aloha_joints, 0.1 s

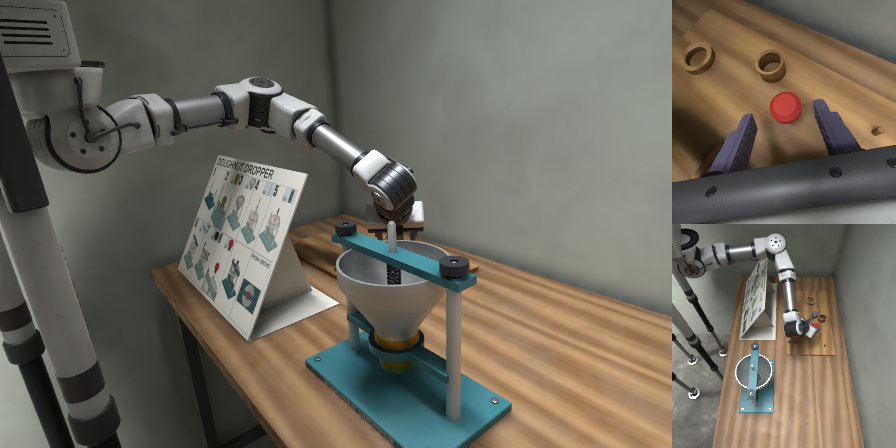R joints -1 96 115 100 124 98 -135, 732 -268 79, 63 38 -67, 52 -85 0, 60. Torso joints 659. Base. Camera -11 -739 399, 72 62 -31, 63 -77 -8
[-0.016, 1.675, 2.000, 1.754, 2.160, 1.707, -2.356, 0.55, 0.659, 0.000, 0.000, 0.000]

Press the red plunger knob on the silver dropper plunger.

[-0.020, 1.663, 2.015, 1.737, 2.176, 1.687, -2.351, 0.55, 0.658, 0.000, 0.000, 0.000]
